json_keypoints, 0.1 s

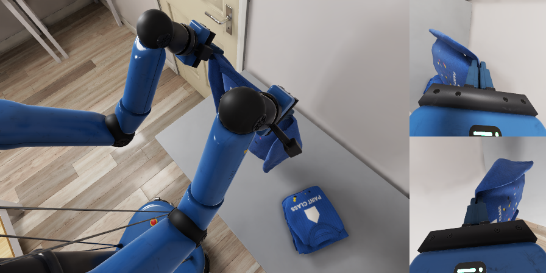R 650 -125 498, 67 0 -74, -74 0 -67, 3. L 650 133 499, 67 0 -74, 74 1 67, 7. Base. Camera 352 -263 985, 20 39 -90, 78 -62 -9
{"right": {"points": [568.9, -124.6, 587.0, 657.9, -124.6, 505.7, 641.2, -124.5, 490.6]}, "left": {"points": [568.8, 133.1, 587.3, 659.7, 133.0, 507.8, 639.9, 132.8, 489.7]}, "base": [0.0, 0.0, 0.000]}

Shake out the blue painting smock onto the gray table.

{"right": {"points": [571.1, -124.4, 586.2, 659.5, -124.6, 504.3, 643.6, -124.6, 490.0]}, "left": {"points": [570.6, 133.1, 587.1, 661.1, 133.0, 507.1, 641.9, 132.8, 489.6]}, "base": [0.2, 0.0, 0.000]}
